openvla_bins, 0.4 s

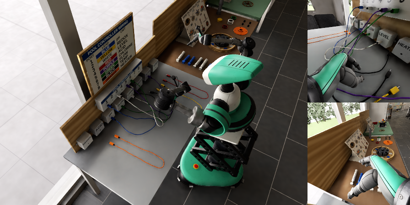R 291 -475 1739, -60 14 79, 52 -68 52, 96, tips 15 -12 123, 21 106 124, 4 106 125, -13 107 122, -28 104 102. L 52 -22 1669, -44 16 88, 68 -58 44, 10, tips 14 -29 124, 16 -64 126, 6 -44 74, -10 -40 66, -22 -39 59. Base. Camera 1353, 0 -61 -79

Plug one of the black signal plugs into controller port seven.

128 128 128 128 128 128 255 128 128 128 128 128 128 128 128 128 128 128 128 128 128 128 99 111 154 128 135 136 28 128 126 129 128 128 128 128 128 128 128 128 128 128 128 128 128 128 128
